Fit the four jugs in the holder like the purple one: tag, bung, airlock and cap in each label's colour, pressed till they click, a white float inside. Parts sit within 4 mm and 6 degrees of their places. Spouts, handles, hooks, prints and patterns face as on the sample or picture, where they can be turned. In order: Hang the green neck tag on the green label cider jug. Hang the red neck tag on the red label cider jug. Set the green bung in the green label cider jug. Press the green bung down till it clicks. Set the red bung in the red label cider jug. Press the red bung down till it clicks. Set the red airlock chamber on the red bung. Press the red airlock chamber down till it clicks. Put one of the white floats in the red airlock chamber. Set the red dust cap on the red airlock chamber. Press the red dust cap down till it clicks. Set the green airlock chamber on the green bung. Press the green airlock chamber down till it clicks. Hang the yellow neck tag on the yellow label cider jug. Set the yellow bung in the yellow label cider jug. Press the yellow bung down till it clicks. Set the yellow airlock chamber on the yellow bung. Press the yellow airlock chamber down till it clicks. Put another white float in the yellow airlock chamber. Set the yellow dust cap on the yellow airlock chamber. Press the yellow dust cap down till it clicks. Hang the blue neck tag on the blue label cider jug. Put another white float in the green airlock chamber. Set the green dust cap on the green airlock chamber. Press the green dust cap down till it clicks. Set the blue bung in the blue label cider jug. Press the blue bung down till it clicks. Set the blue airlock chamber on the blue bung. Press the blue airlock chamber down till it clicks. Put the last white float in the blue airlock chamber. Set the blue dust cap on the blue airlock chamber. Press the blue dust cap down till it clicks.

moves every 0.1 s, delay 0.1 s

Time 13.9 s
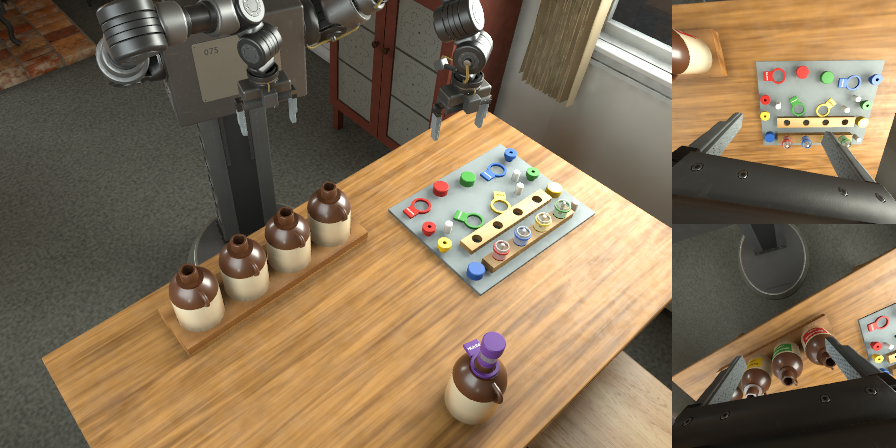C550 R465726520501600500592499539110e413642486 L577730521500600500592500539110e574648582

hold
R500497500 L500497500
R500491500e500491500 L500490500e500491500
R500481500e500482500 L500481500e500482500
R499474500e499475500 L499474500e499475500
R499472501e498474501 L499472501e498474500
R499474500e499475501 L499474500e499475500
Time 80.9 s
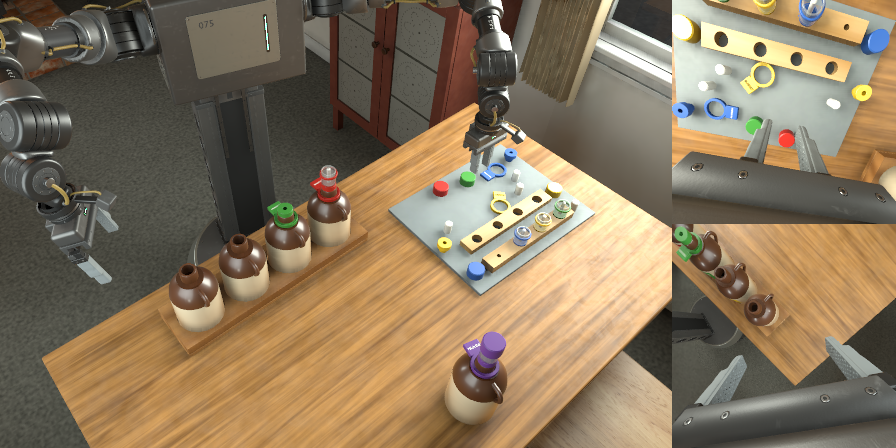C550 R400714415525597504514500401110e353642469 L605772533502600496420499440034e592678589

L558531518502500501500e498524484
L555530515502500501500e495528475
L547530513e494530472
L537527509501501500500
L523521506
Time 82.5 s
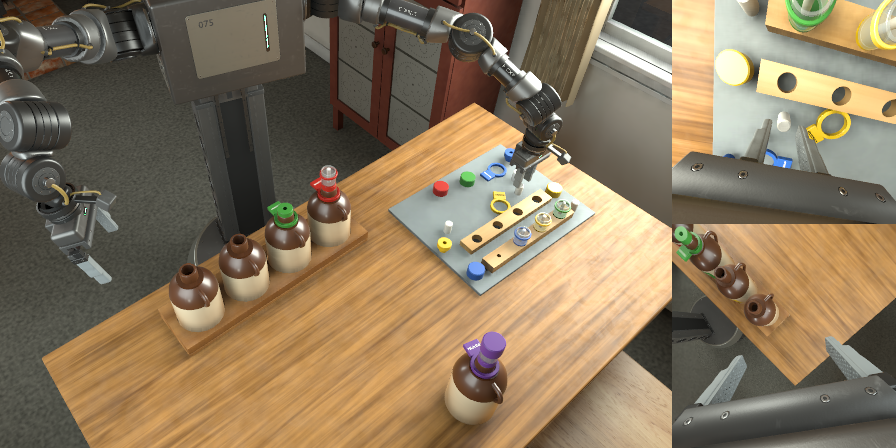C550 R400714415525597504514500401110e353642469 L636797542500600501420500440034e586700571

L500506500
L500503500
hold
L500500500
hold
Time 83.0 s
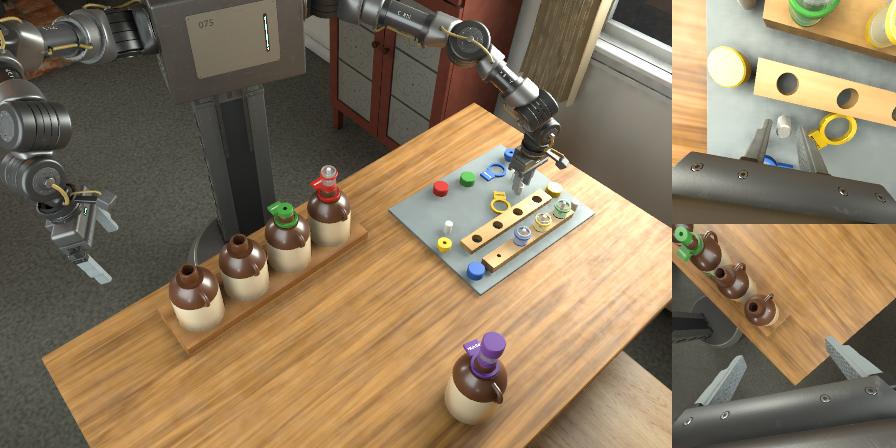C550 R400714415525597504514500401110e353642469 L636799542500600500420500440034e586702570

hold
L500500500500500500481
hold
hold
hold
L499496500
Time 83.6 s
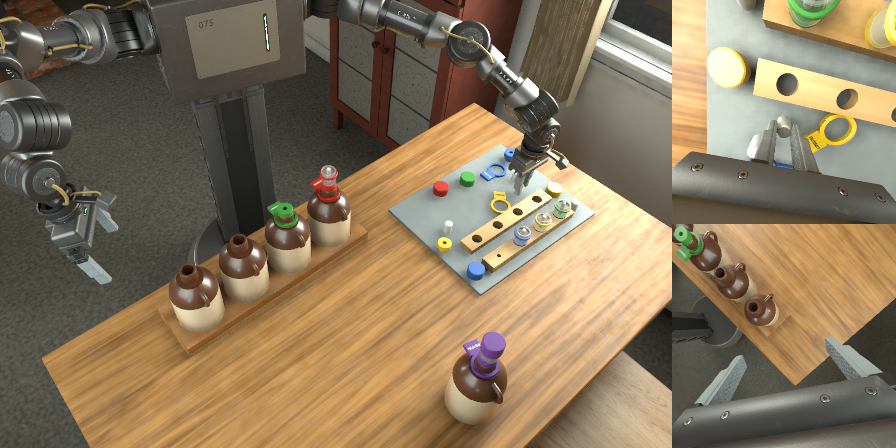C550 R400714415525597504514500401110e353642469 L636799542500600501420500440019e586702570

L498488500500500500494
L490477498
L477465493
L463457489
L452455486
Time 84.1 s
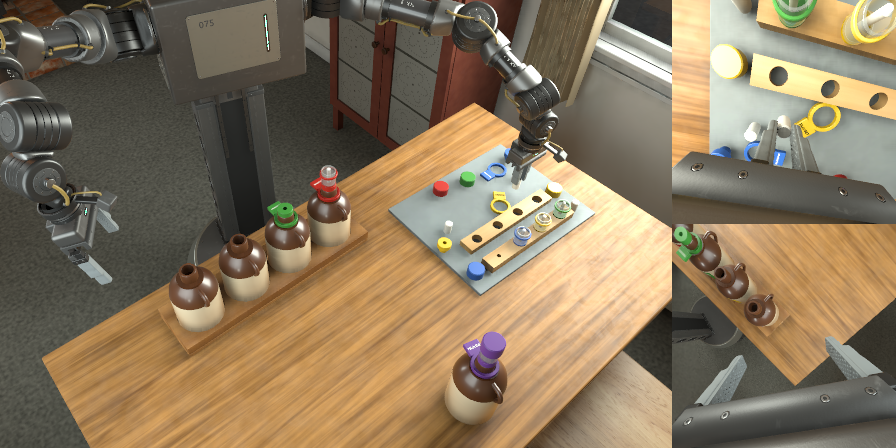C550 R400714415525597504514500401110e353642469 L629787540501600500420501440019e590690580

L445458484
L442461483
L441464483
L440466482e499477499
L438467482e497472492
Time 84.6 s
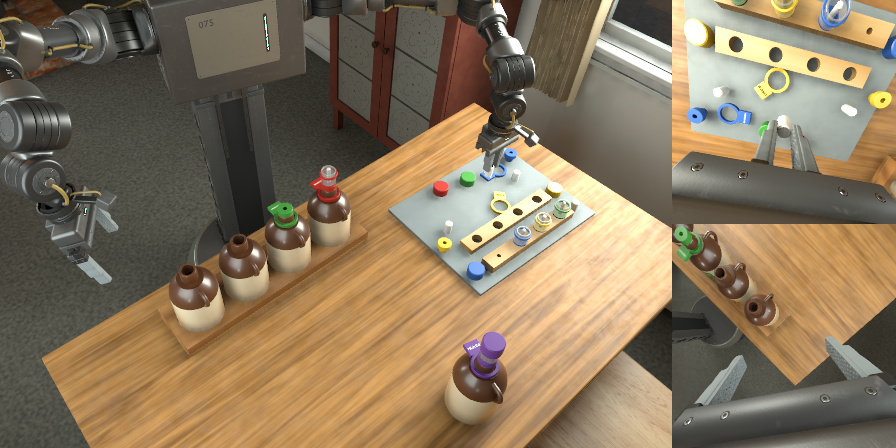C550 R400714415525597504514500401110e353642469 L602769532501600500420501440019e592679588

L437468482e494469483
L436469482e493473480
L436470481e490470474
L436471481e487471469
L436472481e483467465
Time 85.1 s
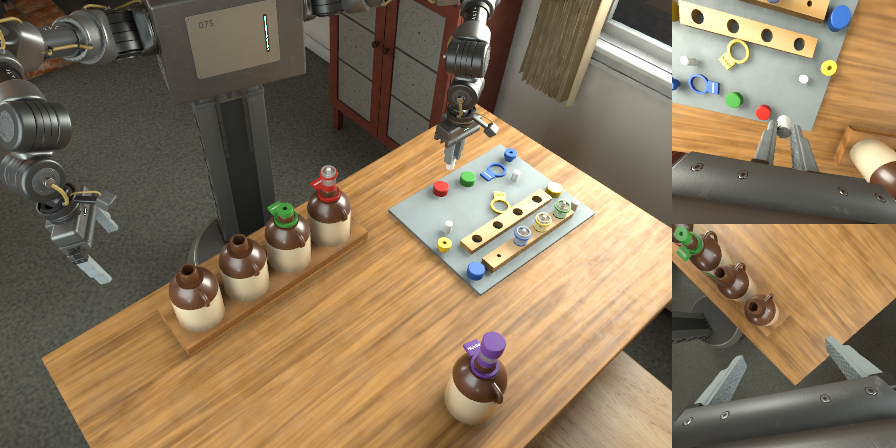C550 R400714415525597504514500401110e353642469 L573754523501600500420501440019e588665578

L435473482e479468462
L435473481e477471461
L434474481e474475460
L434475481e471477459
L435477481e468478459
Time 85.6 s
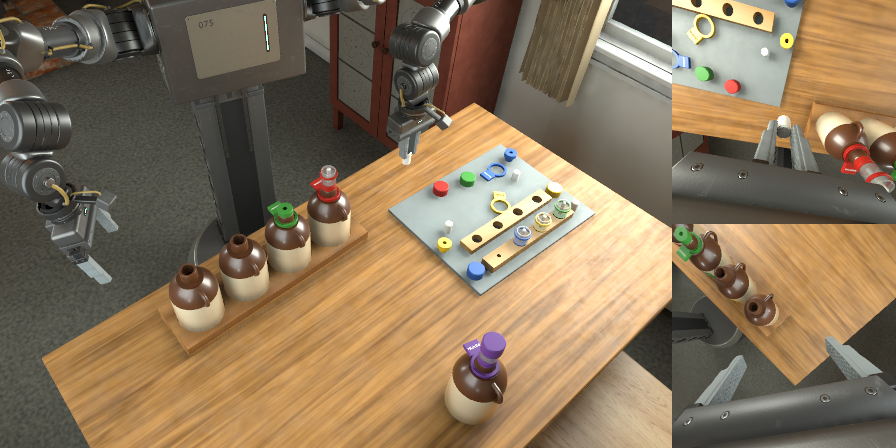C550 R400714415525597504514500401110e353642469 L542741514501600500420501440019e577652559

L434478480e463479458
L434479481e460481459
L435481481e458483461
L440485482e458486465
L449492485
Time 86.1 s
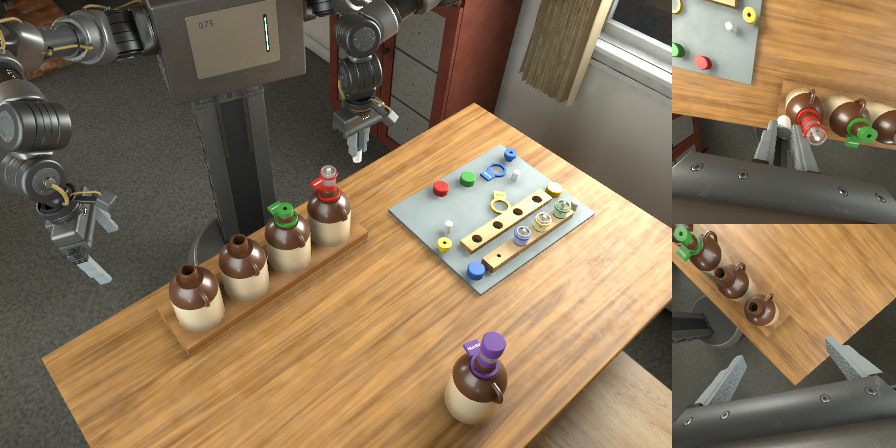C550 R400714415525597504514500401110e353642469 L511732504501600501420501440019e557643540

L462498489
L476504493
L488505497
L496504499
hold
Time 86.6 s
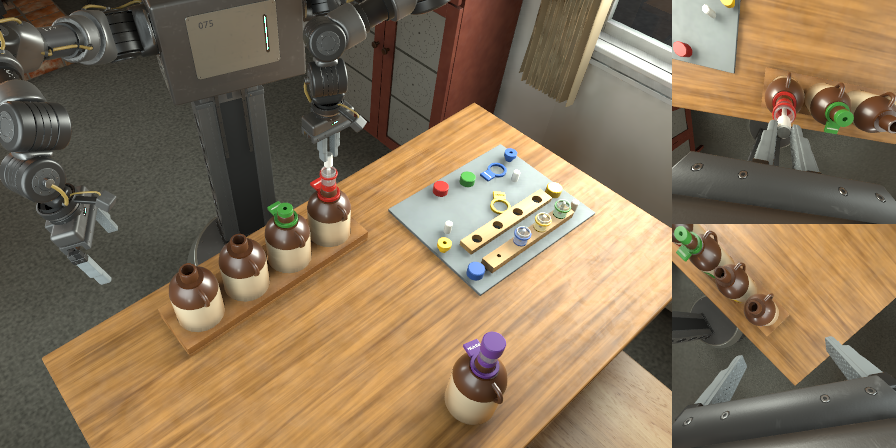C550 R400714415525597504514500401110e353642469 L500732501500600501420501440019e549643533

hold
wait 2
L501502501
L501503501
L500505501
L500506500
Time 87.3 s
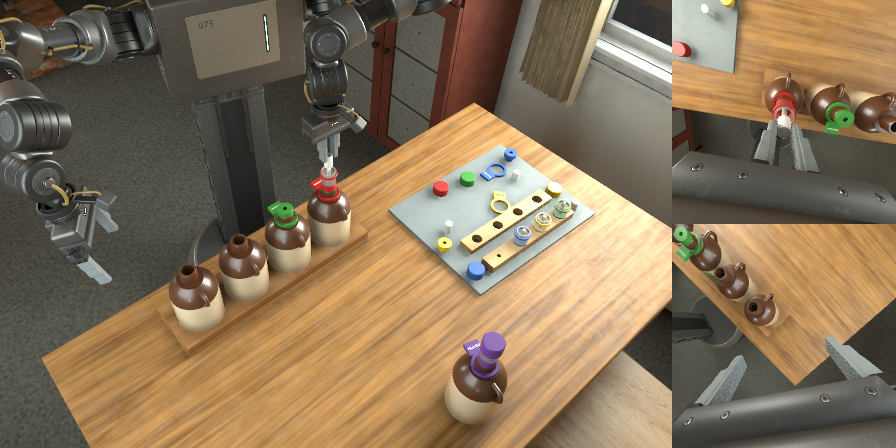C550 R400714415525597504514500401110e353642469 L500733501500600501420500440019e549644532

L500507500
L500506500
L500506500499500500500
L500506500
L500507501
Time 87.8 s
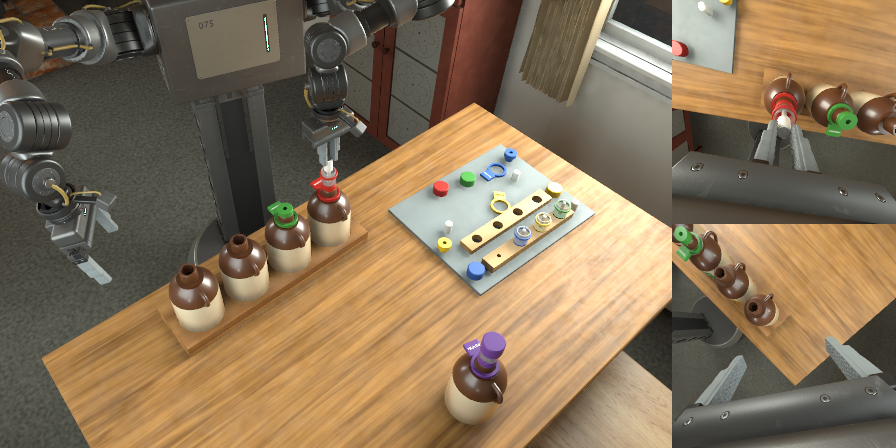C550 R400714415525597504514500401110e353642469 L500736501500600500420500440019e549646531

L500506500
L500506500
L500506500
L500507501
L500507500
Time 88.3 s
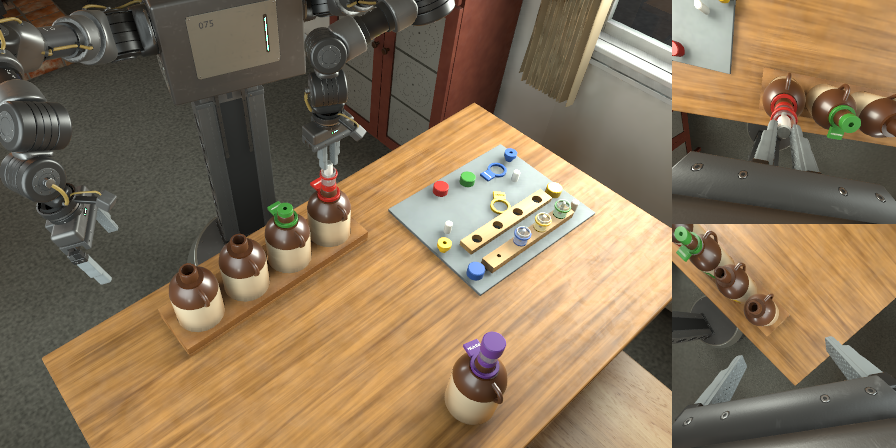C550 R400714415525597504514500401110e353642469 L500739501500600500420500440019e549648530

L500506500
L500506500
L500505500
hold
L501501500
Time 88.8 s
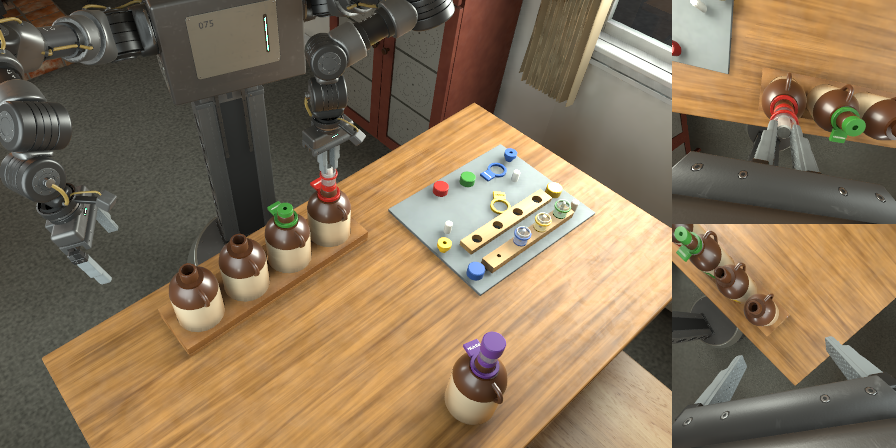C550 R400714415525597504514500401110e353642469 L500742501500600500420500440019e549650529

hold
hold
hold
L500500500500500500513
hold
hold
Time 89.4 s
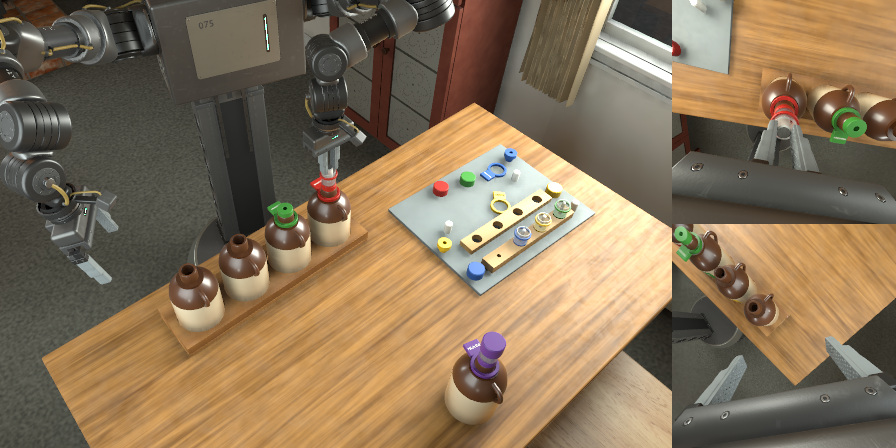C550 R400714415525597504514500401110e353642469 L500743501500600500420500440019e550650529

hold
L500498500
L500491501
L502483501
L510473506e508479517
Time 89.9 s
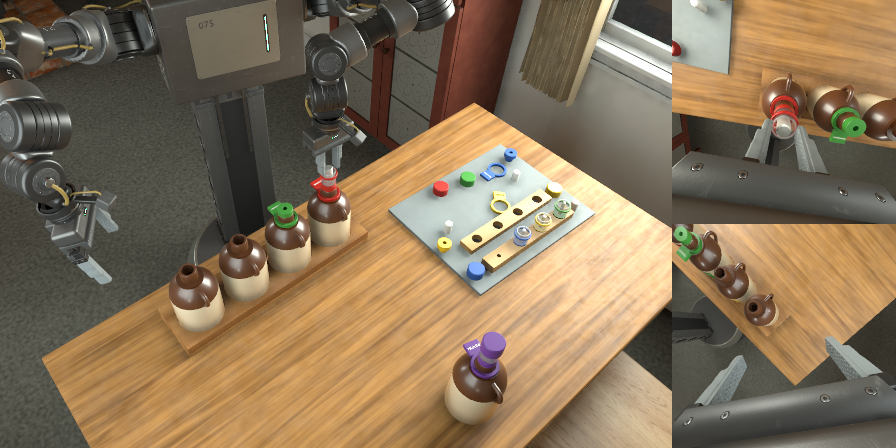C550 R400714415525597504514500401110e353642469 L500741501500600500420500440032e550648530

L522470512500500500525e517477526
L539482521e532487535
L552501528e543504539
L560520532e548518541
L559529531e547524541
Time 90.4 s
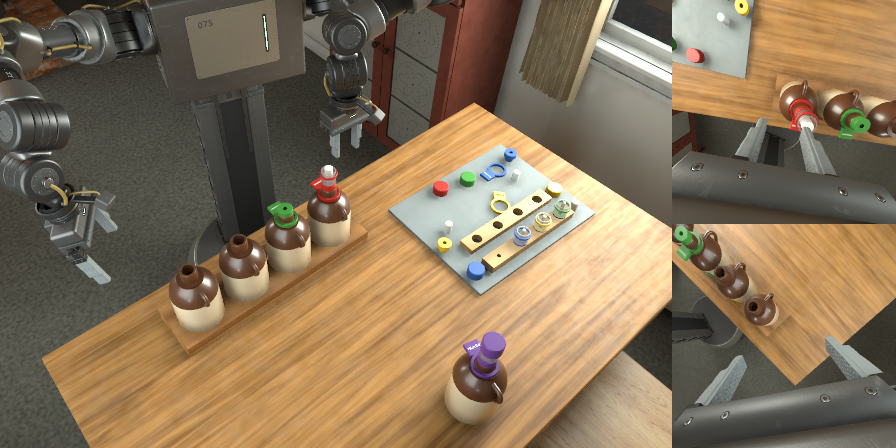C550 R400714415526597504514500401110e353642469 L516734509500600499420500440057e565646546

L557536530e542529539
L554538528e538530540
L552541528
L552543528
L551544527
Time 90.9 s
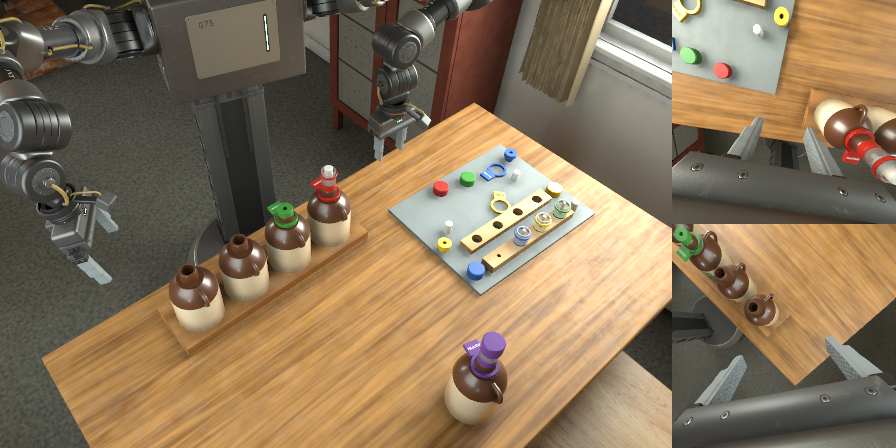C550 R400714415526597504514500401110e353642469 L542751523500600500420500440057e583661566

L551545527
L548546526
L547548525
L545550524
L543549522e508532531
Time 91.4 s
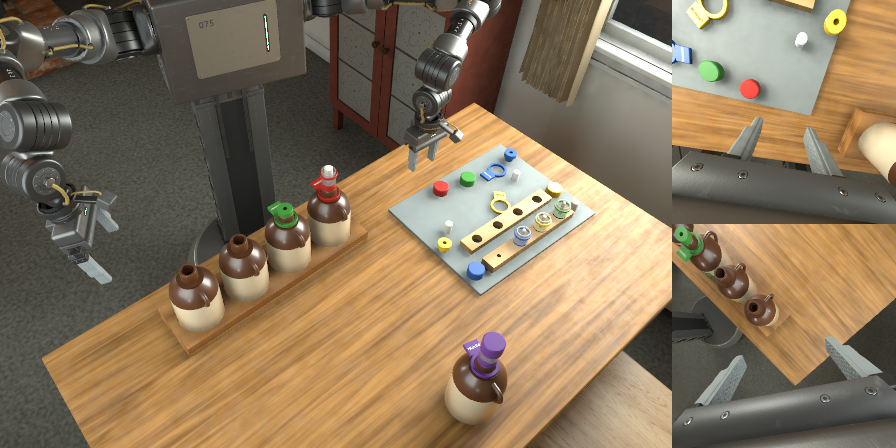C550 R400714415526597504514500401110e353642469 L566774536500600500420500440057e591678585

Re500500500 L536545519e505532525
L528539514e502528517
L517528508
L508519504
L502509501
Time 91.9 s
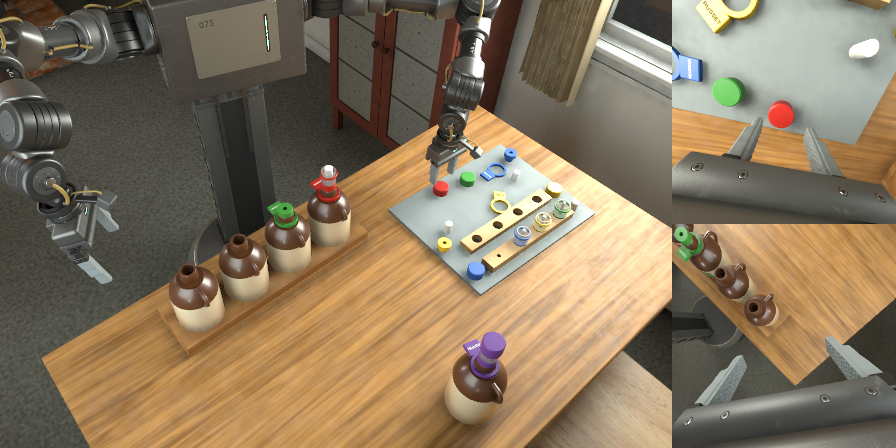C550 R400714415525597504514500401110e353642469 L580793543500600500420500440057e592689592

hold
hold
hold
hold
L500508500500501500500
L500516500
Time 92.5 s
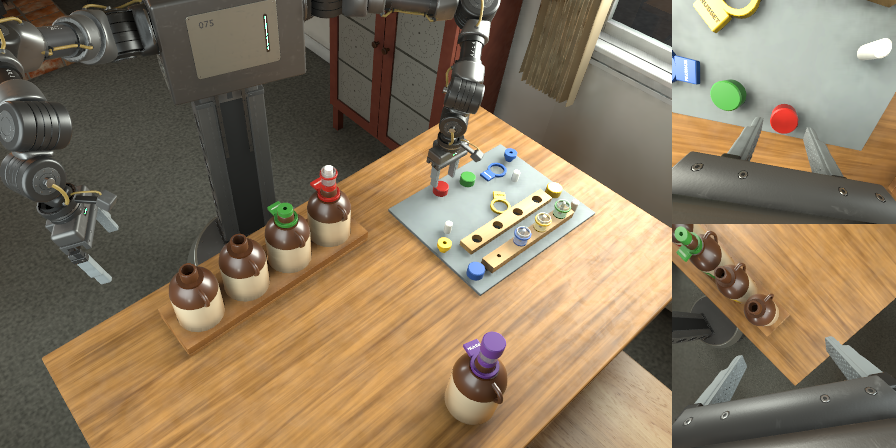C550 R400714415525597504514500401110e353642469 L580795544500600500420500440057e592690592

L500520500
L500517499
L500512500
L500508501
hold
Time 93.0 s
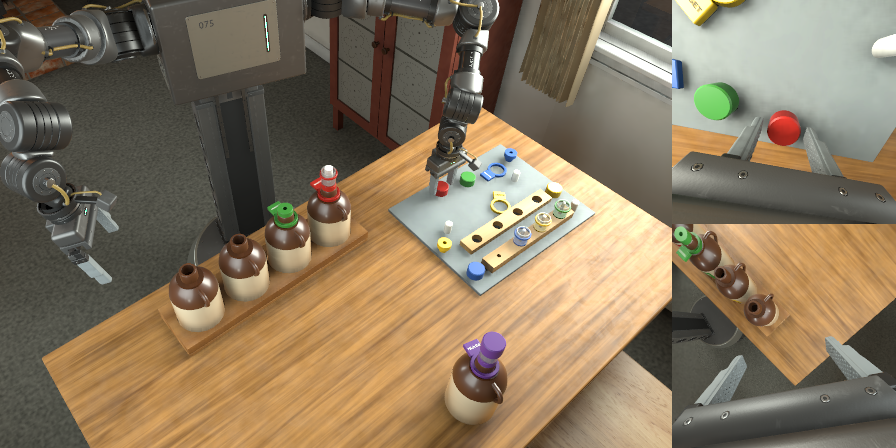C550 R400714415525597504514500401110e353642469 L580802544500600500420500440057e592693589

L500501500
hold
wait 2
L500500500500500500479
hold
hold
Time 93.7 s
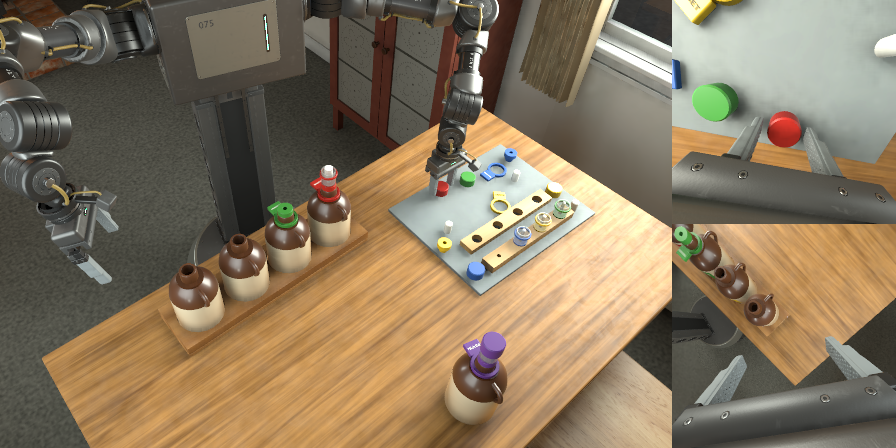C550 R400714415525597504514500401110e353642469 L580803544500600500420500441046e592694589

hold
L499498500
L499492500500500500492
L497482498
L489468494
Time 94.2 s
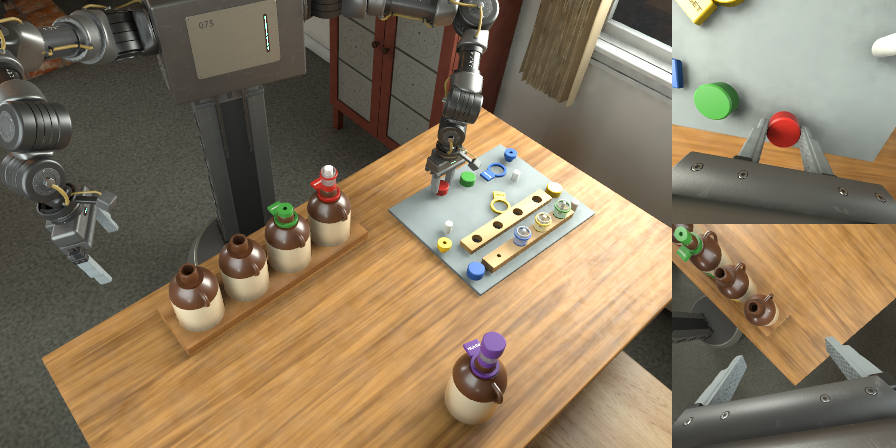C550 R400714415525597504514500401110e353642469 L580800543500600500420500441042e592692590

L479455490499500500500
L469448485499500499500e500475491
Re499498500 L462446481498500499500e498473481
L457449478499500498500
L454451477498500498500
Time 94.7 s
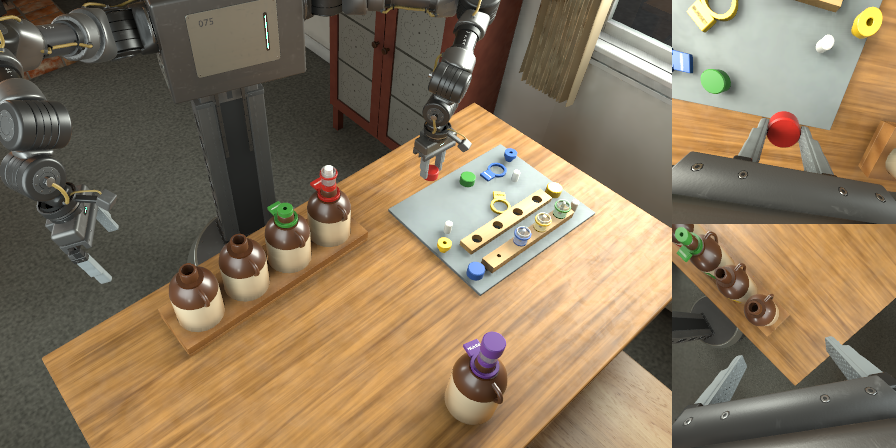C550 R400714415525597504514500401110e353642469 L565777536502600497420500440042e591681585

L452453475e488468458
L451454475498500499500e482458454
L450456475498500498500e476456450
L449457475498500498500e470452451
L448459474498500499500e463452452
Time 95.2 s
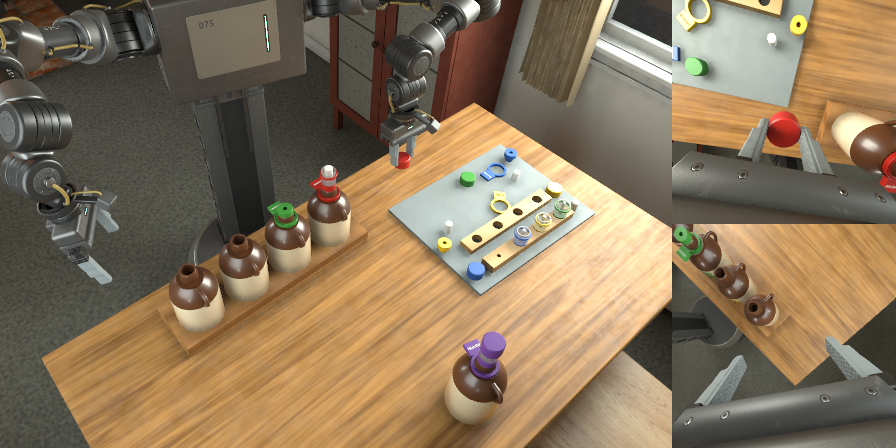C550 R400714415525597504514500401110e353642469 L542755524505600493420500440042e582663563

L448460473498500499500e459455455
L447463473497500498500e457461458
L446465473497500498500e453466460
L444468472497500498500e449469462
L445474472497500499500e449475466
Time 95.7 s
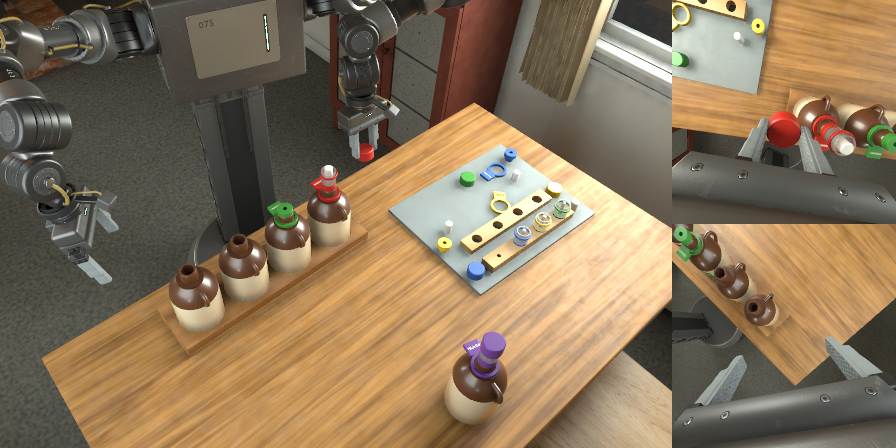C550 R400714415525597504514500401110e353642469 L517737511509599489420500440042e560644542

L450485475497500499500
L460496480498500499500
L474506487
L488510493
L497508498
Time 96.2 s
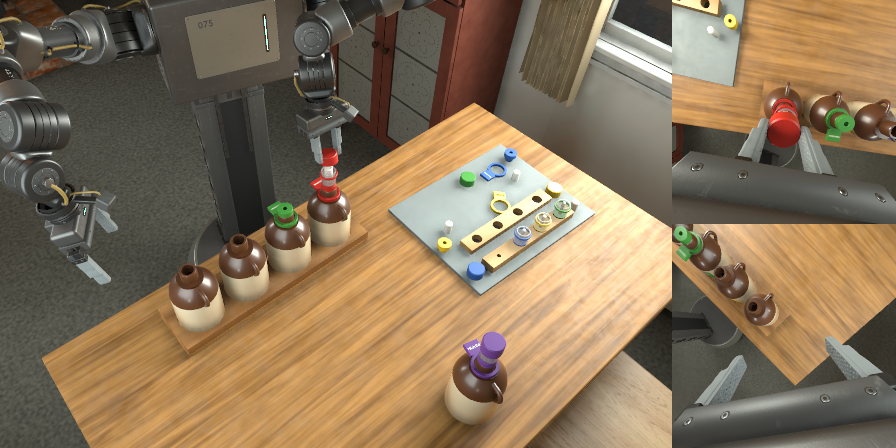C550 R400714415526597504514500401110e353642469 L499735502511599486420500440042e544641530

hold
hold
L500500501
hold
hold
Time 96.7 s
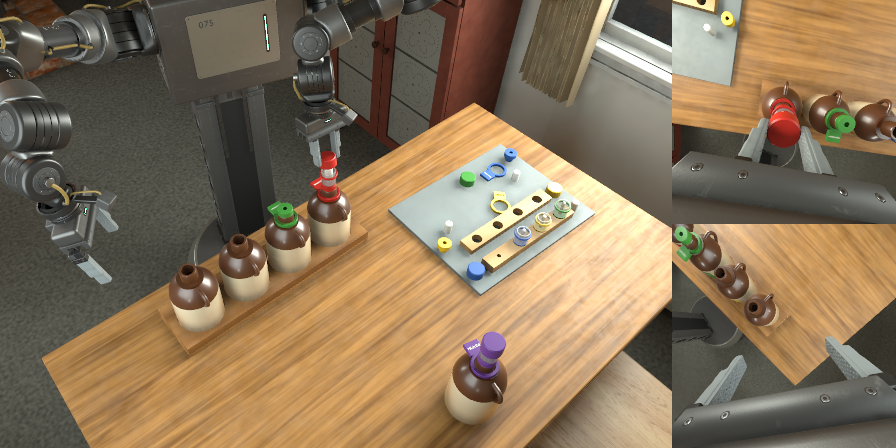C550 R400714415525597504514500401110e353642469 L499736502510599486420500440042e544642530

L501500500
hold
hold
hold
L500504500499500499500
L500508500
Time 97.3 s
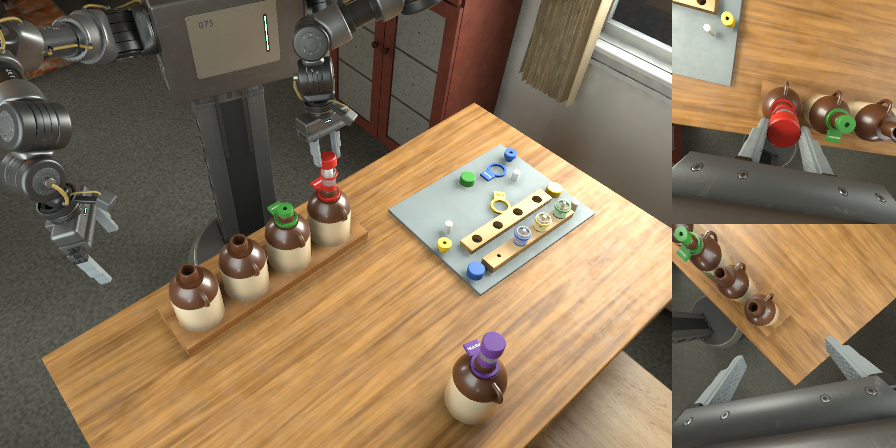C550 R400714415525597504514500401110e353642469 L499737502511598486420500440042e544642530

L500511501
L500509500
L501506499
L503503497
L503501497
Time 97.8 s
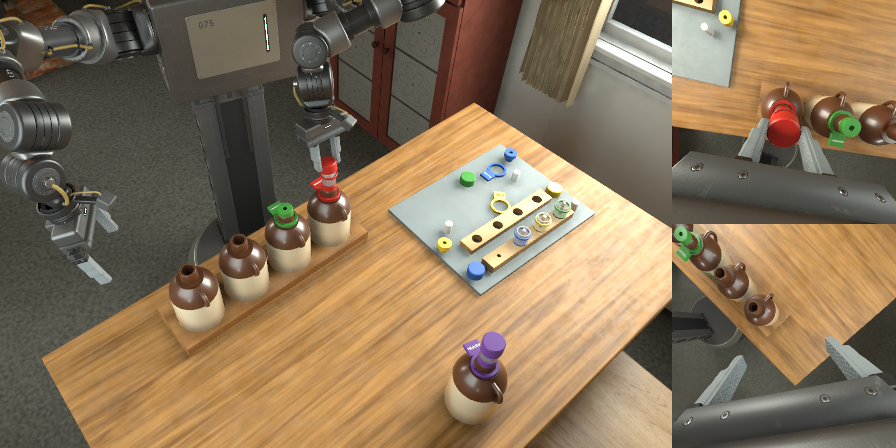C550 R400714415525597504514500401110e353642469 L500740502511598486420500440042e544645528

L502500497500500501500
L502501497504500503500
L502503497507500506500
L502504498510500507500
L501504499510500507500
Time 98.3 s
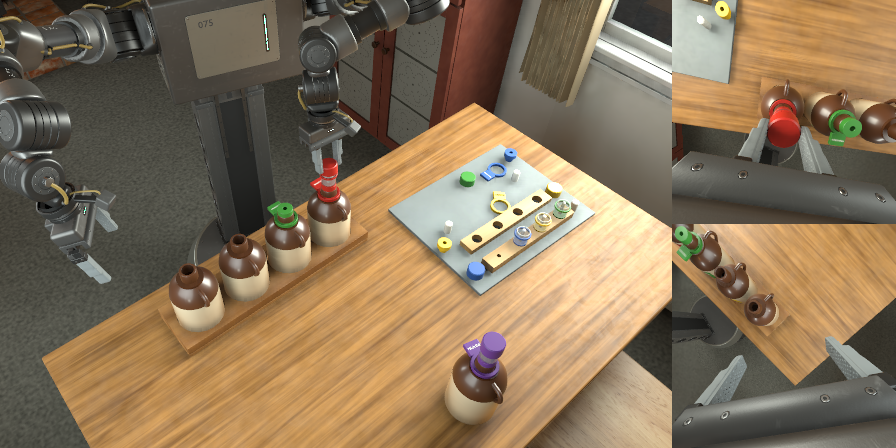C550 R400714415526597504514500401110e353642469 L500741501504600494420500441042e548648529

L501502500507500505500
L500501501
hold
hold
hold
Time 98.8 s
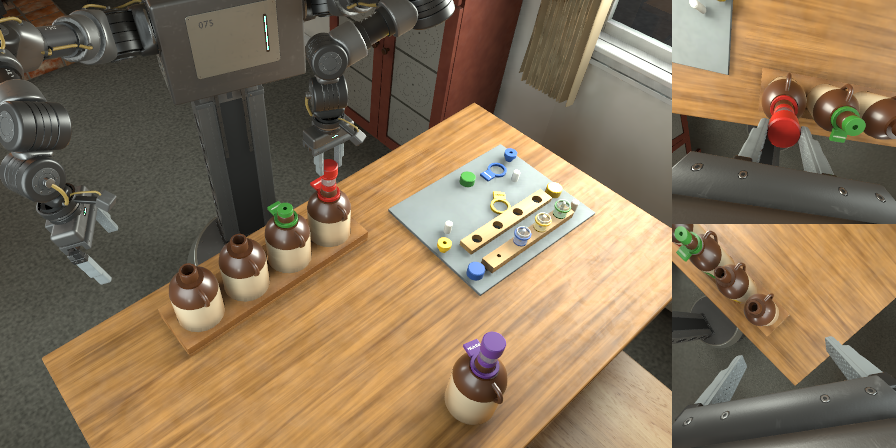C550 R400714415525597504514500401110e353642469 L500742501500600500420500441042e550649530

L500500500500500500510
hold
hold
hold
L500499501
L500494501
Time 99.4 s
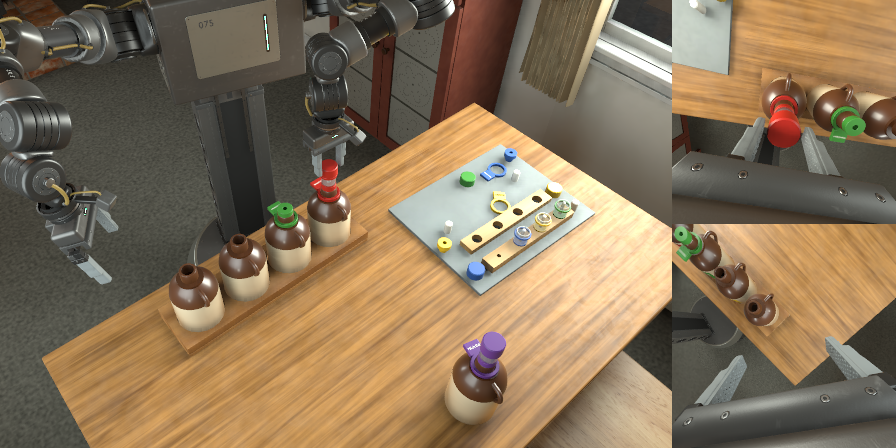C550 R400714415525597504514500401110e353642469 L500742501500600500420500441052e549649530

L500489501
L500489500
L500492500
L500496500
hold
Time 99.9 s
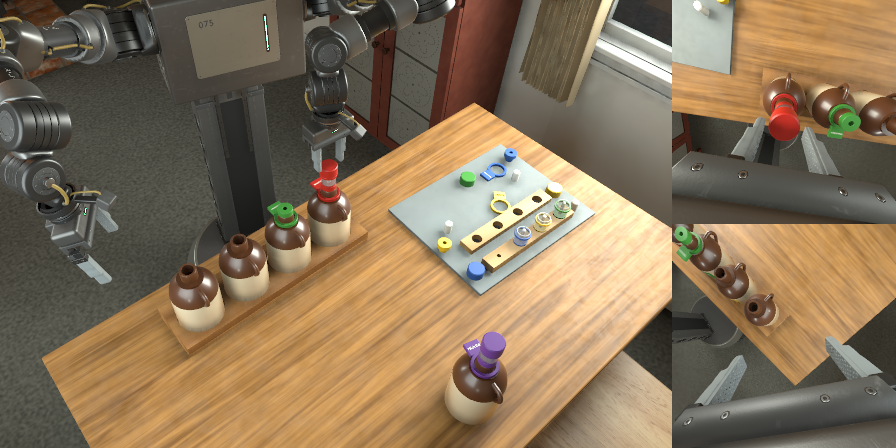C550 R400714415525597504514500401110e353642469 L500738501500600500420500441052e549647531

hold
L500500501500500500469
hold
hold
L500500500
hold
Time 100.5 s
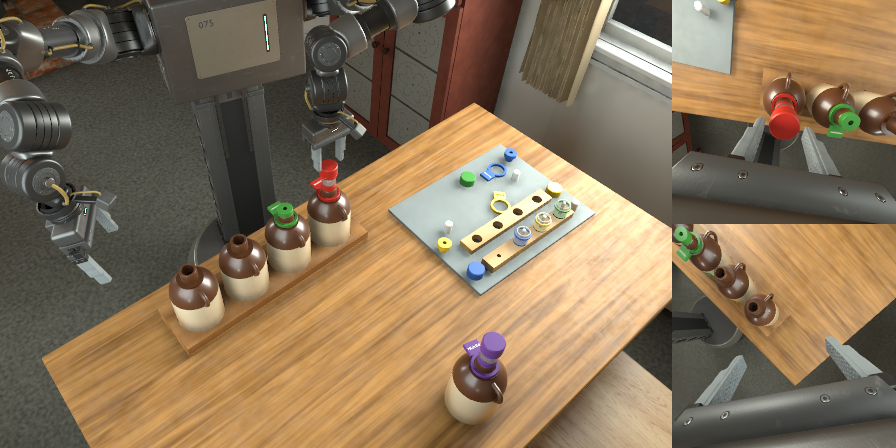C550 R400714415525597504514500401110e353642469 L500738501500600500420500441044e550647531

hold
hold
hold
L500501500
L500504500
L500508500
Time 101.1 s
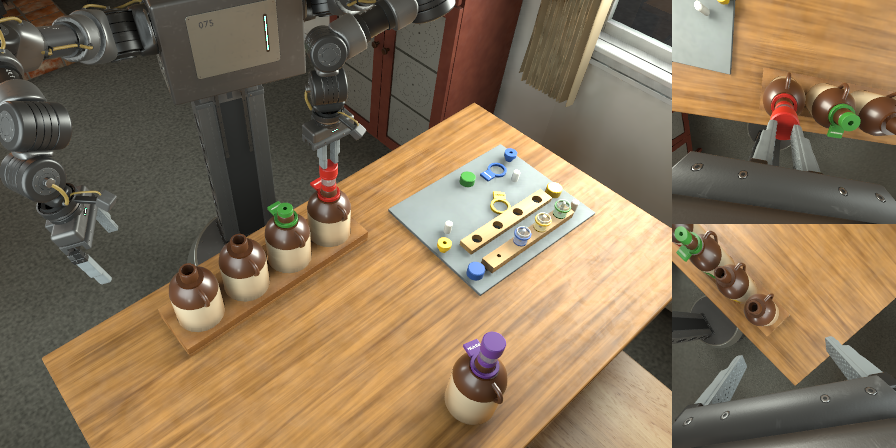C550 R400714415525597504514500401110e353642469 L500738501500600500420500441021e549647531

L500510500e498504497
L500512500
L501515500
L501516500
L501518500
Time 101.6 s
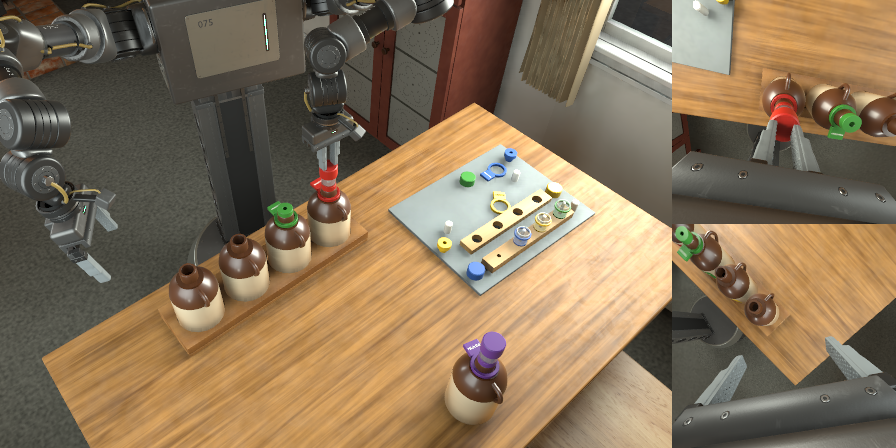C550 R400714415526597503514500401110e353642469 L500739501500600499420500441021e549647530

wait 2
L501508500
L501499500
L501494500
L500489500
L499482501
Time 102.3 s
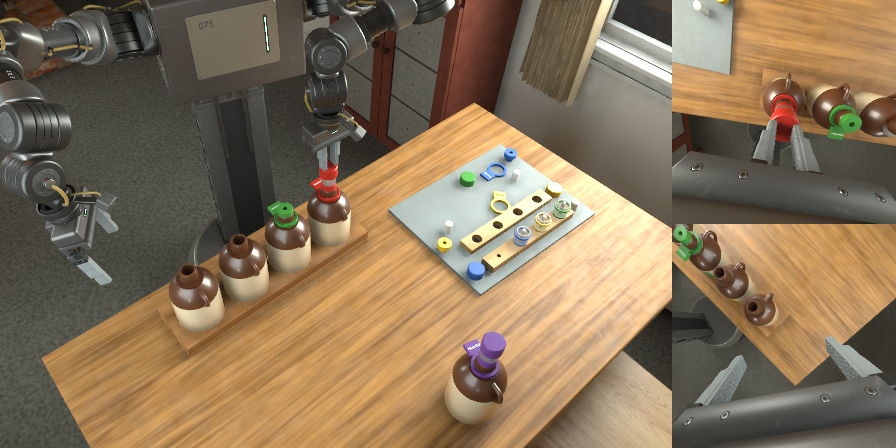C550 R400715414525597504514500401110e353642469 L500738501500600500420500441021e549646531

L499478501
L500480501
L500485500
hold
hold
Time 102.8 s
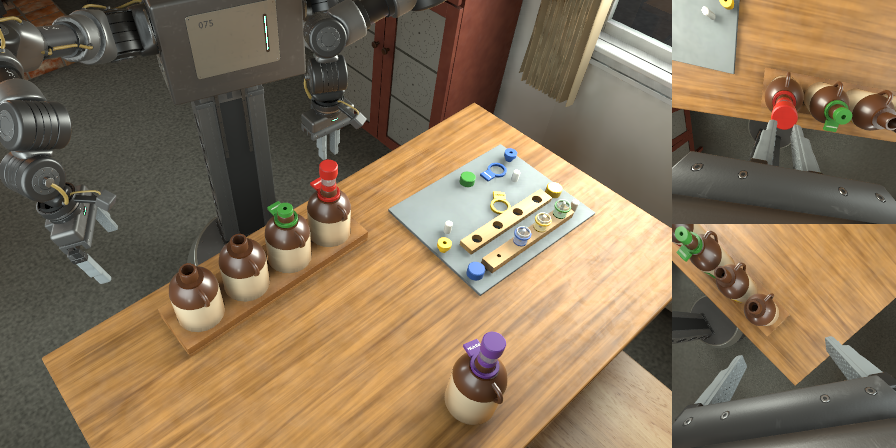C550 R400714415525597504514500401110e353642469 L500730501500600500420500441021e549641534

hold
L500500500 B501500499
B509500489
B522499472
R499502498 B533499456
